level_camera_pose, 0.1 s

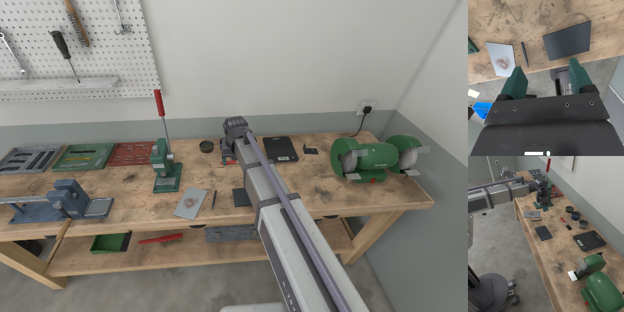R 4 598 620, 1 99 12, 100 -1 3, 74. Base. Camera 811, 0 68 73, 100 0 0
R501650405501599512600499503074 B500500500

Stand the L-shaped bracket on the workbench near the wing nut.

R514649414501599516600499501070
